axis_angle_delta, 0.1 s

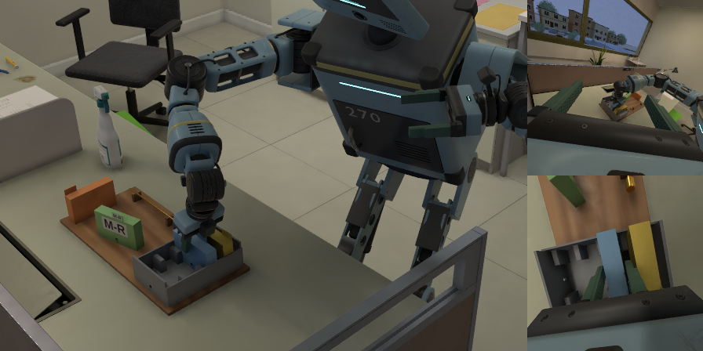R 557 -260 86, -10 -34 -93, -96 26 1, 36. L 427 209 484, 53 -84 -7, -84 -54 8, 110. Base. Camera 1651 731 1164, -69 -49 -52, -56 83 -4

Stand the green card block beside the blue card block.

right position: 0.0 0.0 0.9; rotation: -0.88 -0.03 0.48 0.1
left position: 0.0 0.0 0.0
base: 0.0 0.0 0.0
